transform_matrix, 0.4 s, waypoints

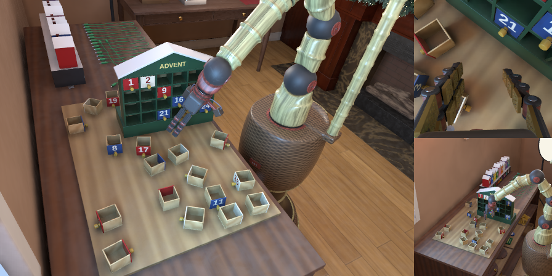R 521 -171 106, 14 -40 -91, -94 -34 1, 59. Camera 1095 444 778, -58 -48 -65, -70 70 11
matrix: 0.311 -0.940 0.139 0.521 -0.851 -0.340 -0.401 -0.171 0.424 0.006 -0.906 0.106; gripper: 0.059

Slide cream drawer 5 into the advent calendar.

matrix: 0.742 -0.578 0.338 0.529 -0.526 -0.816 -0.241 -0.143 0.415 0.001 -0.910 0.108
